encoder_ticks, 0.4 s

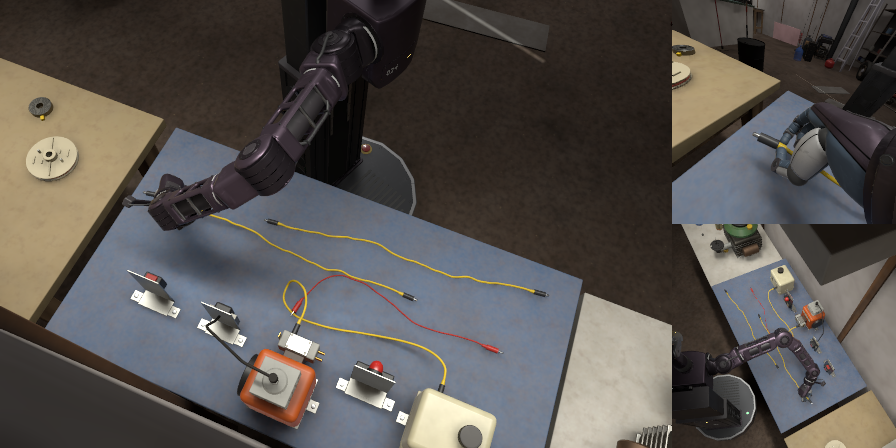R joints 113 66 110 81 12 50 -32, -105 -586 52, -40 -25 -88, -53 85 0, 0, tips 15 29 90, 16 45 92, 6 37 56, -9 34 49, -18 34 45. Torso joints 637. Base. Camera 592 -745 1197, -27 32 -91, 73 69 2
3333,2800,3297,2967,2181,2611,1687,0,15,29,90,16,45,92,6,37,56,-9,34,49,-18,34,45,637,0,0,2048

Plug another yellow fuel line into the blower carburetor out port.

3382,2759,3200,2998,2216,2637,1626,0,16,35,88,17,40,89,6,38,54,-9,35,48,-18,34,44,637,0,0,2048
